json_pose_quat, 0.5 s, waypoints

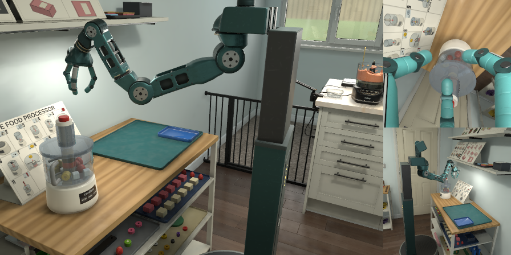R 602 208 383, 12 7 -99, -99 10 -11, 50, tips 0 -33 152, 29 17 153, -29 17 153. Base. Camera -258 1192 699, 35 -87 -35, -93 -38 2
{"arm": {"position": [0.602, 0.208, 0.383], "rotation": [0.067, -0.671, 0.739, -0.016], "gripper": 0.050, "thumb": [0.000, -0.033, 0.152], "index": [0.029, 0.017, 0.153], "middle": [-0.029, 0.017, 0.153]}, "base": [0.000, 0.000, 0.000]}

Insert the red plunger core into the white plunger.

{"arm": {"position": [0.603, 0.203, 0.376], "rotation": [0.067, -0.671, 0.739, -0.017], "index": [0.029, 0.016, 0.153]}}
